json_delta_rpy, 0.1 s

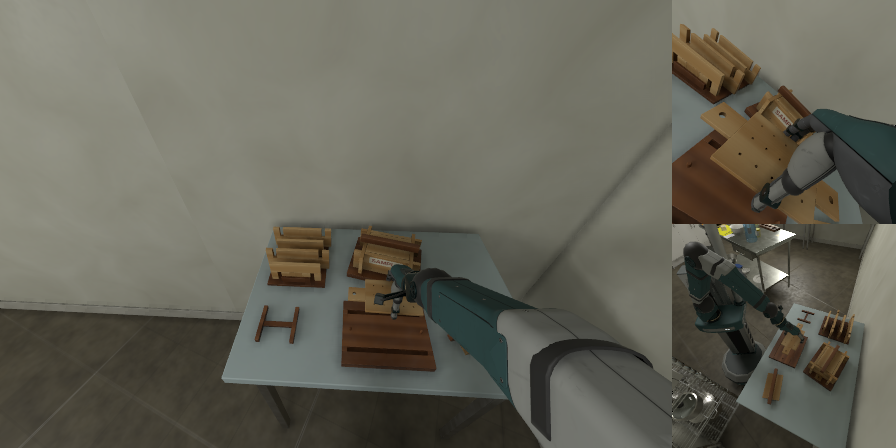R 275 532 1020, -6 6 -100, 50 87 2, 92, tips 16 -7 125, 21 100 125, 4 100 125. Base. Head 65 41. Camera -24 249 1609, 32 68 -66, 90 -43 0

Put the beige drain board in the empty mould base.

{"arm": {"position": {"x": -4.8, "y": -5.9, "z": -17.7}, "grip": 0.80}}
